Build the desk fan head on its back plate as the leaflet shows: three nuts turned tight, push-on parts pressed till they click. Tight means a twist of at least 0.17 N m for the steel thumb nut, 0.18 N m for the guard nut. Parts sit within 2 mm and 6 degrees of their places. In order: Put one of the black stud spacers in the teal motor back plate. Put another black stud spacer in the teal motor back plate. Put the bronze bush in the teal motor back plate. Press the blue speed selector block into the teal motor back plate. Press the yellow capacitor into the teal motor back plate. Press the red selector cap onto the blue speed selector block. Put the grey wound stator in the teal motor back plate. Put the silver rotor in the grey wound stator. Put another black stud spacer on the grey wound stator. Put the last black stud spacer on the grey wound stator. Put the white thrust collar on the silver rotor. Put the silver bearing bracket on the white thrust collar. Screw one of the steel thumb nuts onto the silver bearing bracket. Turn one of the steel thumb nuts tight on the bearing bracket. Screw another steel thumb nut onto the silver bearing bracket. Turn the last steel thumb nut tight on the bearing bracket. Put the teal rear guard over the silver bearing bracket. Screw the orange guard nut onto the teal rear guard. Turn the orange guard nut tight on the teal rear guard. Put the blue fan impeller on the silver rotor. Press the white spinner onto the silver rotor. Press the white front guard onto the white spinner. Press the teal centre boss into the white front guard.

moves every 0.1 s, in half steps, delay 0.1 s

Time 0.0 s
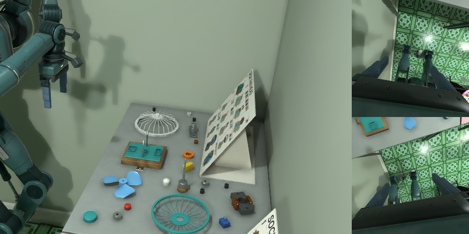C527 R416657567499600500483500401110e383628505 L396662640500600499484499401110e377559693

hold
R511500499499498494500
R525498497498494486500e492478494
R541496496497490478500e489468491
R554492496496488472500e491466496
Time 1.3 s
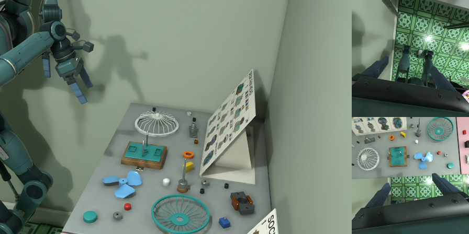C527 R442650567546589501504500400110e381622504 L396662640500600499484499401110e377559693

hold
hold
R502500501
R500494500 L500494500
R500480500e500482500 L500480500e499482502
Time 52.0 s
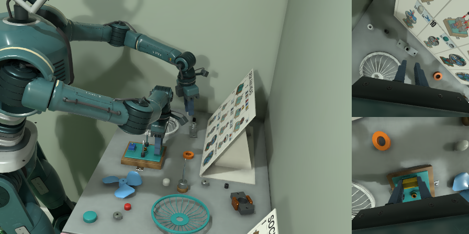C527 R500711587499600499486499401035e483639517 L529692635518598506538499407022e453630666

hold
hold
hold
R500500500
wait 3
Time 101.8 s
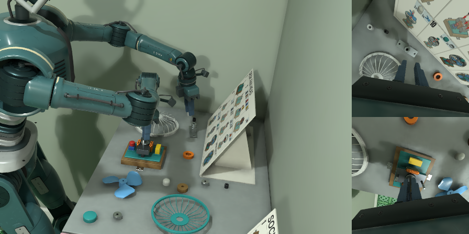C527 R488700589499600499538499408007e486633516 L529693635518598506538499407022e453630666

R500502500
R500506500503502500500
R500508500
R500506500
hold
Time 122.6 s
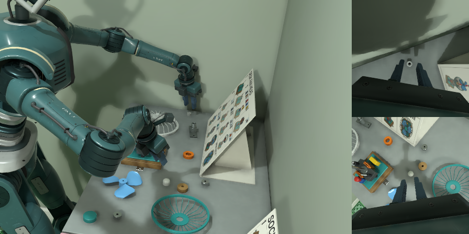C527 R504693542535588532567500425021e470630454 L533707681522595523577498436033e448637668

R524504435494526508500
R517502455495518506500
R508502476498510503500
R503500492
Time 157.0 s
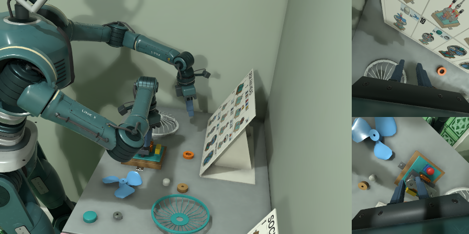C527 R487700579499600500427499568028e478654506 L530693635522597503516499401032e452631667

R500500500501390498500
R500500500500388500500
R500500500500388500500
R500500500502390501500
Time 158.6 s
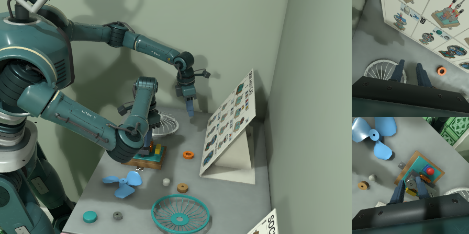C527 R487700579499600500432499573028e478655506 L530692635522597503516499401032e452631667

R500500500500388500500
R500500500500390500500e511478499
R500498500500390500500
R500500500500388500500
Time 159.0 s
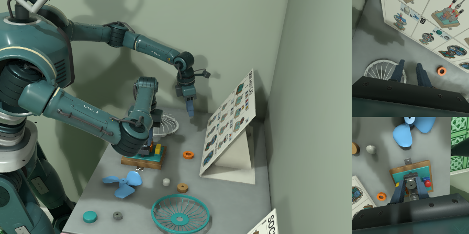C527 R487700579499600500400499505028e481649506 L530692635522597503516499401032e452631667

R500500500500404500492
R500500500500478500500
R500500500502560501500
R500500500500604500500
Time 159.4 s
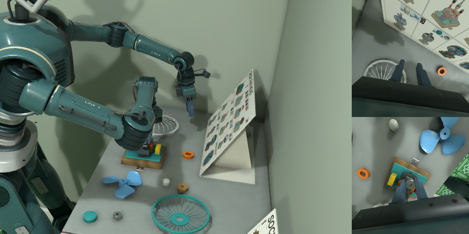C527 R487700579499600499412499452024e483645506 L530692635522597503516499401032e452631667

R500500500500612500500e486530502
R502500501500612500500
R503500500500610500500
R503500500500610500500
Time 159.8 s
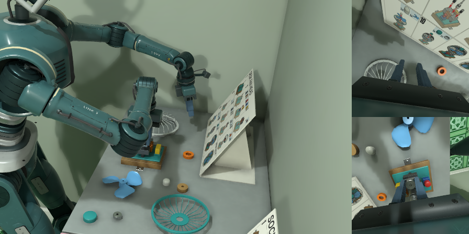C527 R487700579499600500404499526023e480651506 L530693635522597503516499401032e452631667

R503498500498596499515
R503498500498522499505
R500500500500442500500e506488499
R500502500500398500500
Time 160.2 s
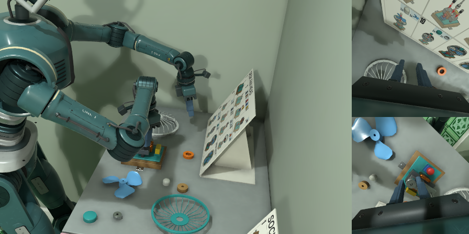C527 R487700579499600500431500573028e478654506 L530692635522597503516499401032e452631667

R500500500502390501500
R500500500502388501500
R500500500500390500500
R500500500500390500500
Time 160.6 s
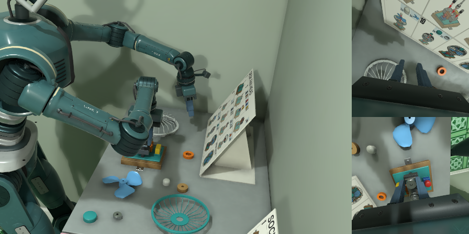C527 R487700579499600500400499495028e482647505 L530693635522597503516499401032e452631667

R500500500500396500500e508482499
R500500500500434500500
R500500500
R500500500502496501500
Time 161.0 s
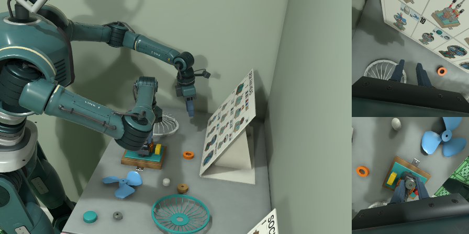C527 R487700579499600499419499441028e483645505 L530693635522597503516499401032e452631667

R500500500
R500500500500500500500
R500500500500508500492
R500500500500546500500
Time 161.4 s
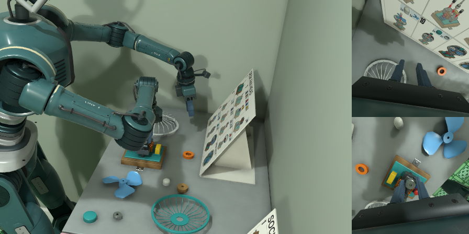C527 R487700579499600500420499440028e483645505 L530692635522597503516499401032e452631667

R500500500500586500500
R500500500498604499500
R500500500498610499500
R502500501500610500500
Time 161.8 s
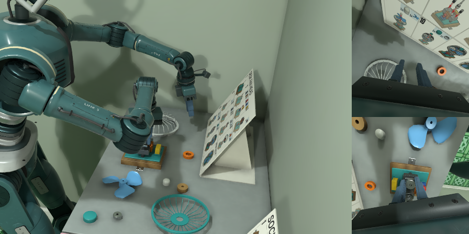C527 R487700579499600499400499496023e481649505 L530692635522597503516499401032e452631667

R502500501500612500500e484532505
R503500500500610500500
R504500501500596500514
R504500501500522500505
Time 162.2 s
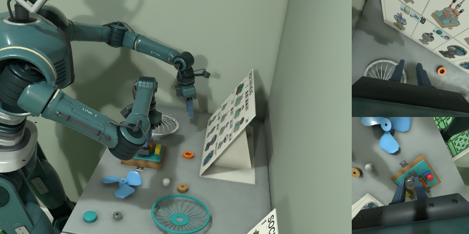C527 R486700579499600500421499562023e478653506 L530692635522597503516499401032e451631667

R503500500500442500500
R500500500500398500500
R500500500500390500500
R500500500500390500500
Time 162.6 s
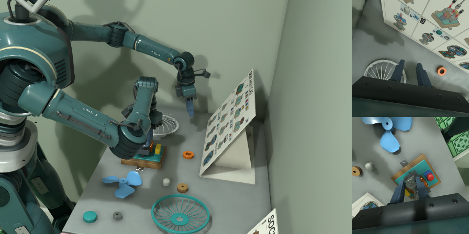C527 R487700580499600499406499535028e481650506 L530692635522597503516499401032e452631667

R500500500502390501500e509480494
R500500500502390501500
R500500500501404498492
R500500500500480500500
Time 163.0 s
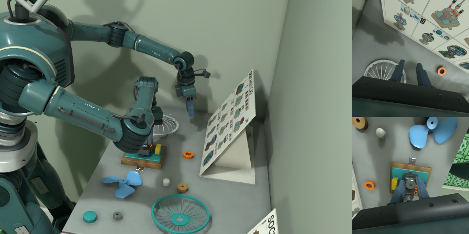C527 R487700579499600500410499457028e483645505 L530692635522597503516499401032e452631667

R500500500500560500500
R500500500500602500500
R500500500500610500500
R502500501500610500500e485530503
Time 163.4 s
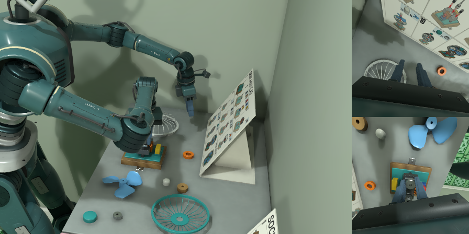C527 R487700579499600500401499486023e482647505 L530692635522597503516499401032e452631667

R502500501500612500500
R503500500500612500500
R503500500500596500505
R504498501500522500500
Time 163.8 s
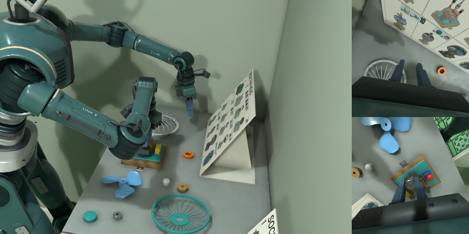C527 R487700579499600500427499569025e478654506 L530692635522597502516499401032e452631667

R500500500500440500500
R500500500500398500500
R500500500500390500500e512478497
R500500500500390500500
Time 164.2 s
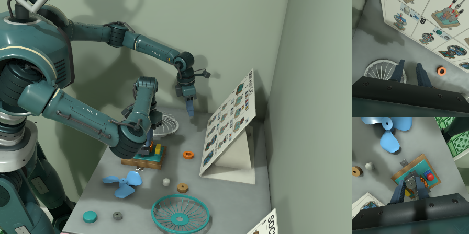C527 R487700579499600500410499544028e480651506 L530692635522597503516499401032e452631667

R500500500500390500500
R500500500502388501500
R500500500502404501492
R500500500500478500500
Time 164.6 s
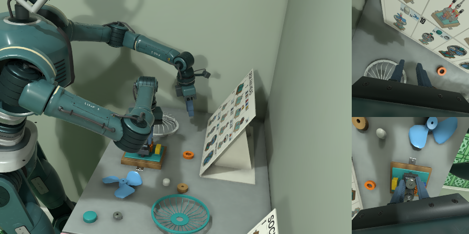C527 R487700579499600500410498457027e483645505 L530692635522597503516499401032e452631667

R500500500500560500500
R500500500500602500500e487528500
R500500500500610500500
R502498501500610500500
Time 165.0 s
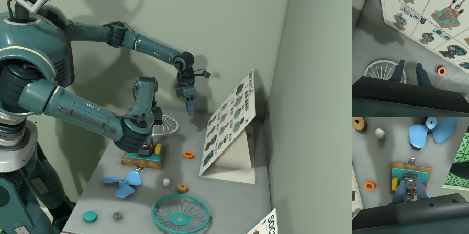C527 R487700579499600500400499496023e481649505 L530692635522597503516499401032e452631667

R503498500500610500500
R503498500500612500500
R503498500500596500505
R503498500500522500500
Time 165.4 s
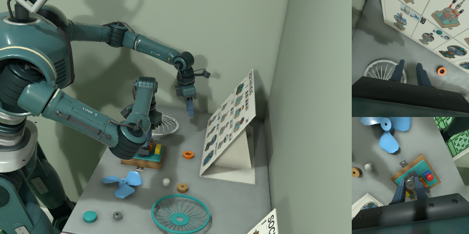C527 R486700580499600500421499562023e479653506 L530692635522597502516499401032e451631667

R503500500500440500500e507488500
R500500500500398500500
R500500500500390500500
R500500500500390500500
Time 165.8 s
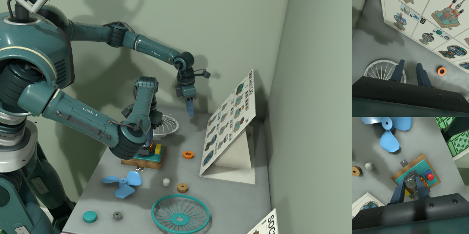C527 R487700579499600500406499535028e480650506 L530693635522597503516499401032e452631667

R500500500500388500500
R500500500500390500500
R500500500501398498500
R500500500502434501500
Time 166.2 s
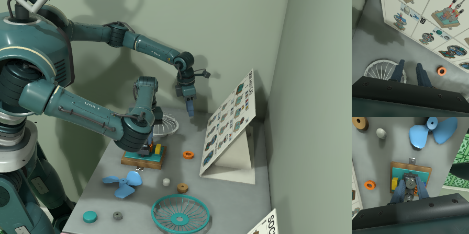C527 R487700579499600499406499466028e483645506 L530693635522597503516499401032e452631667

R500500500502474501500
R500500500500496500500
hold
R500500500500508500492
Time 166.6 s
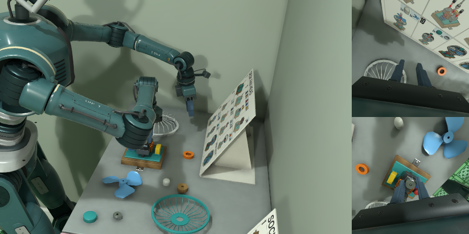C527 R487700579499600500420499440028e483643505 L530692635522597503516499401032e452631667

R500500500500544500500e493516500
R500500500500584500500
R500500500500606500500
R502500501500610500500
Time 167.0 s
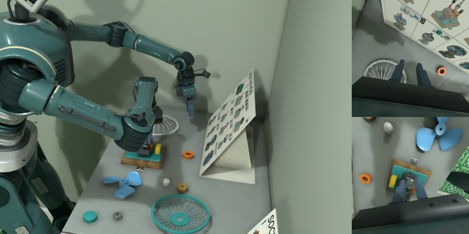C527 R487700579499600500403499476023e482647505 L530692635522597503516499401032e452631667

R502500501499612502500
R502500501500610500500
R503500502500610500500e484530505
R504500501500596500515
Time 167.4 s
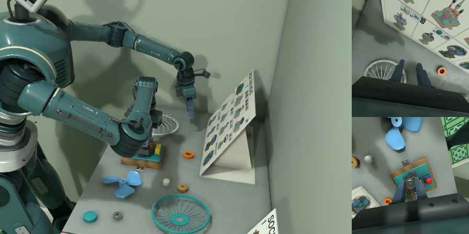C527 R486700579498600500411499545023e480651506 L530692635522597503516499401032e451631667

R504500501500522500505
R500502500500440500500
R500500500501398498500
R500500500501390498500
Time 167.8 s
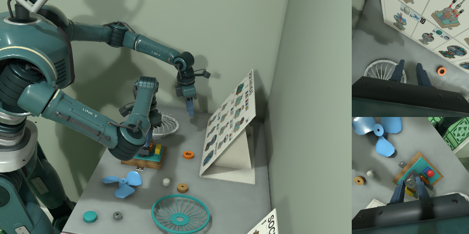C527 R487700579499600500415499552028e480651506 L530693635522597503516499401032e452631667

R500500500500390500500
R500500500500388500500e510480497
R500498500500390500500
R500500500500406500492
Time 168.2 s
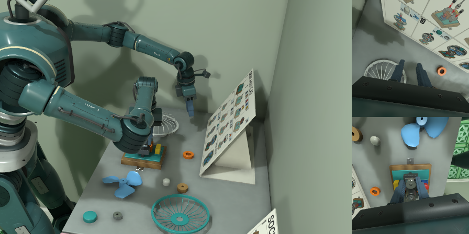C527 R487700580499600500401499484028e482647505 L530693635522597503516499401032e452631667

R500500500500480500500
R500500500500560500500
R500500500500602500500
R501500498500610500500
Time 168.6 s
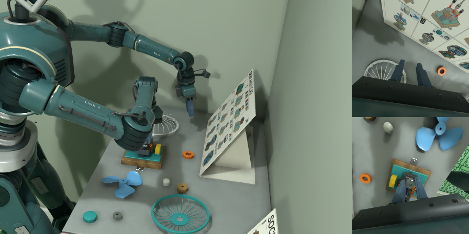C527 R487700579499600499403499476023e482647505 L530692635522597503516499401032e452631667

R503500500500612500500
R503500500500610500500e485530503
R503500500500612500500
R503500500500598500505
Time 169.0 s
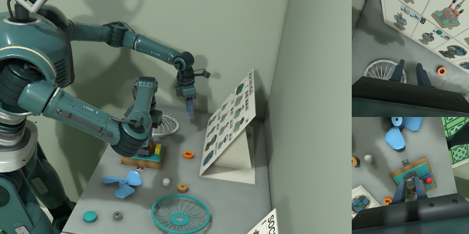C527 R487700580499600500410499544023e480651506 L530692635522597503516499401032e451631667

R503500500500522500500
R503500500500440500500
R500500500500398500500
R500500500500388500500
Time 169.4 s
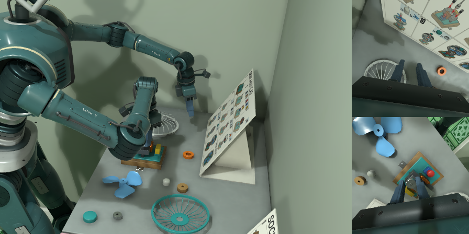C527 R487700579499600500421499561029e479652506 L530692635522597503516499401032e452631667

R500500500500388500500e511478496
R500500500500390500500
R500500500502390501500
R500498500502406501492
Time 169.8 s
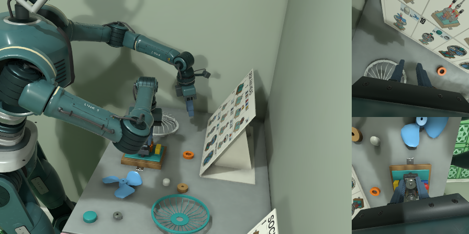C527 R487700579499600499401499485028e482647506 L530692635522597503516499401032e452631667

R500500500500478500500
R500500500500560500500
R500500500500602500500
R500500500500610500500e486530502
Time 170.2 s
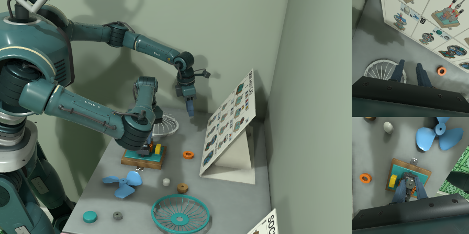C527 R487700579499600500406499467024e483645505 L530692635522597503516499401032e452631667

R503500500500612500500
R503500500500612500500
R503500500500612500500
R503500500497596500505
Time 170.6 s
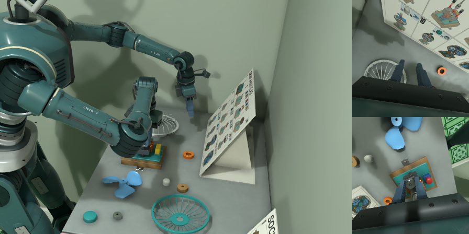C527 R487700580499600500411499545023e480651506 L530692635522597502516499401032e451631667

R503500500498522499500
R503500500500440500500
R500500500500398500500
R500500500500390500500e511478496
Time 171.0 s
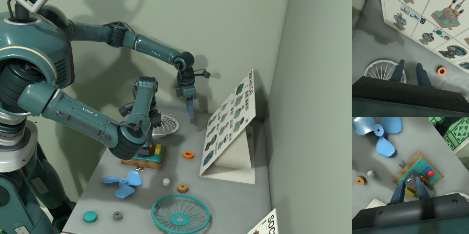C527 R487700579499600499415499552028e480650506 L530692635522597503516499401032e452631667

R500500500502390501500
R500500500502390501500
R500500500501390498500
R500500500501396498500
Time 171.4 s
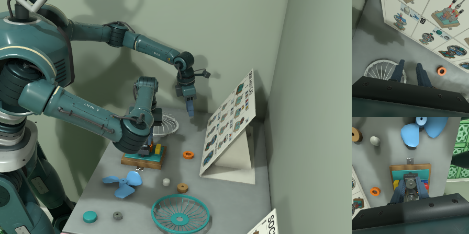C527 R487700579499600500401499485028e482647505 L530692635522597503516499401032e452631667

R500500500500434500500
R500500500500476500500
R500500500500496500500
hold
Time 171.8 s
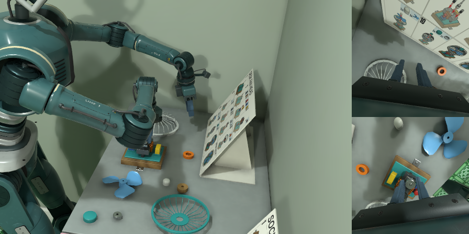C527 R487700580499600500420499440028e483643505 L530693635522597503516499401032e452631667

hold
R500500500500546500492
R500500500499590502500
R500500500499608502500e487530500
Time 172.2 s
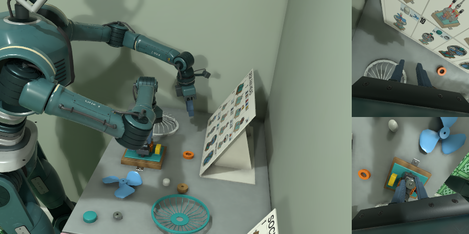C527 R487700579499600499406499467024e483645505 L530692635522597503516499401032e452631667

R502500501500610500500
R502500501500612500500
R502500501500610500500
R503500500500612500500
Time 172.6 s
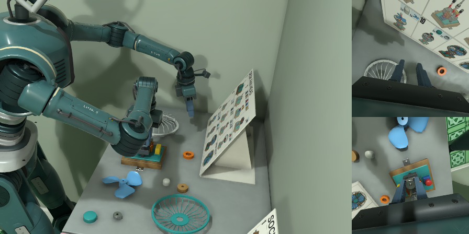C527 R486700579498600500411499545023e480651506 L530692635522597503516499401032e452631667

R504500501498596499515
R504500501498522499505
R503500500500440500500
R500500500503398500500e512480494
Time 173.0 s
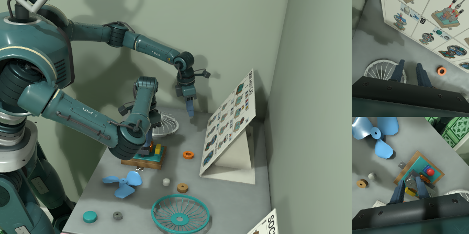C527 R487700580499600499427500568028e479653506 L530692635522597503516499401032e452631667

R500498500503390500500
R498500499500388500500
R500500500500390500500
R500500500500390500500
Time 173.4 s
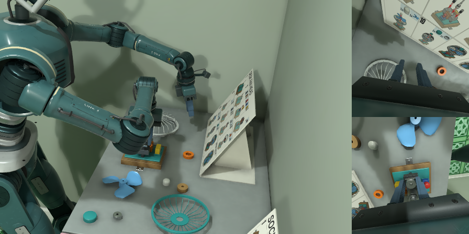C527 R487700579499600500400499495028e482648505 L530692635522597503516499401032e452631667

R501500498500404500492
R500500500500478500500
R500500500500560500500e493516500
R500500500500602500500
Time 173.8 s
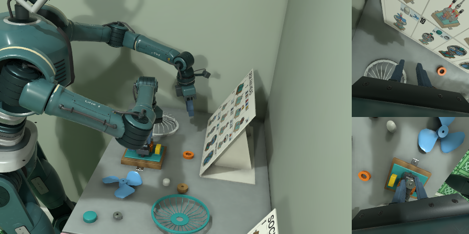C527 R487700579499600499409499459024e483644505 L530692635522597503516499401032e452631667

R502500501500610500500
R502500501500612500500
R502500501500610500500e485530503
R503500500500610500500
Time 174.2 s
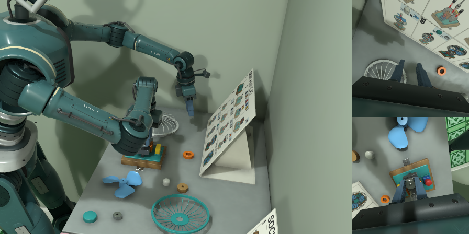C527 R486700579499600500407499536023e481649505 L530692635522597503516499401032e451631667

R504500501500596500505
R504500501500522500500
R502500501500442500500
R500500500500398500500
